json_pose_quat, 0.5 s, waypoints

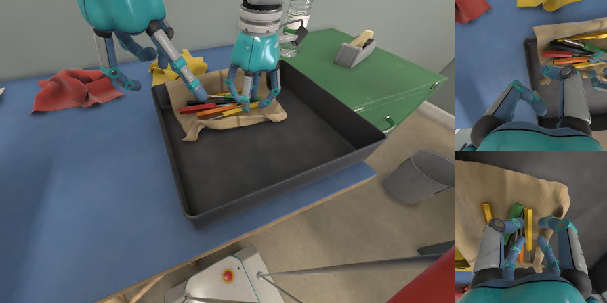R 403 -211 35, -1 0 -100, -70 71 1, 33, tips 0 -24 123, 24 0 123, 0 23 123, -23 0 123. L 430 -38 122, 25 -1 -97, 52 -84 14, 43, tips 0 28 123, -18 0 79, 0 -28 123, -99 0 106. Base. Head -26 52. Camera 145 -33 253, 56 -27 -78, -44 -90 0
{"right": {"position": [0.403, -0.211, 0.035], "rotation": [0.005, 0.378, -0.926, -0.003], "gripper": 0.033, "thumb": [0.000, -0.024, 0.123], "index": [0.024, 0.000, 0.123], "middle": [0.000, 0.023, 0.123], "ring": [-0.023, 0.000, 0.123]}, "left": {"position": [0.430, -0.038, 0.122], "rotation": [0.040, 0.952, 0.279, 0.119], "gripper": 0.043, "thumb": [0.000, 0.028, 0.123], "index": [-0.018, 0.000, 0.079], "middle": [0.000, -0.028, 0.123], "ring": [-0.099, 0.000, 0.106]}, "base": [0.000, 0.000, 0.000], "head": [-0.450, 0.901]}

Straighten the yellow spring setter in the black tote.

{"right": {"position": [0.401, -0.210, 0.021], "rotation": [0.004, 0.379, -0.925, -0.003], "gripper": 0.034}, "left": {"position": [0.430, -0.038, 0.123], "index": [-0.017, 0.000, 0.080], "middle": [0.000, -0.028, 0.122], "ring": [-0.099, 0.000, 0.105]}, "base": [0.000, 0.000, 0.001]}
